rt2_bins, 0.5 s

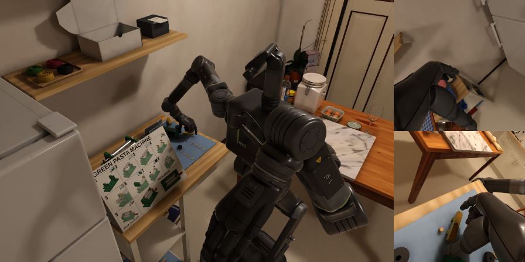R -67 -584 39, -1 0 -100, -64 77 1, 57, tips 15 -2 125, 15 96 126, 6 44 74, -10 40 66, -21 39 60. L 513 321 622, 0 0 -100, -100 0 0, 96, tips 15 12 123, 21 -106 124, 4 -106 125, -13 -107 122, -28 -104 102. Base. Camera 746 514 1090, -50 -62 -61, -77 63 -2

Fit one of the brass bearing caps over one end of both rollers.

0 128 128 126 128 128 128 136 128 136 128 128 120 128 128 128 128 128 128 128 128 128 128 128 128 128 128 128 128 0 128 128 128 128 128 128 128 128 128 128 128 128 128 128 128 128 128 128
